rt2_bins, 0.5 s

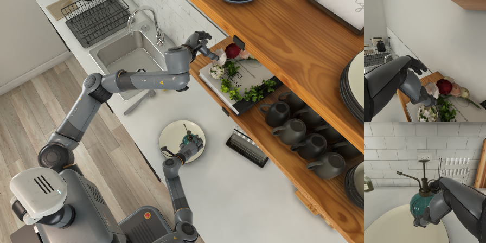R 599 140 1044, 42 55 -72, 91 -32 28, 75, tips 17 2 125, 28 93 126, 6 94 125, -17 91 121. L 765 203 1595, 70 -23 -67, -32 -95 -1, 77, tips 17 0 124, 28 -94 125, 6 -94 125, -17 -94 121. Camera 317 -306 2348, 22 39 -89, 81 -59 -6

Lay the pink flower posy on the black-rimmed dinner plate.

0 122 134 86 128 128 128 95 128 128 128 128 128 128 128 128 128 128 128 128 173 122 122 128 130 126 50 128 128 128 128 128 128 128 128 128 128 128 128
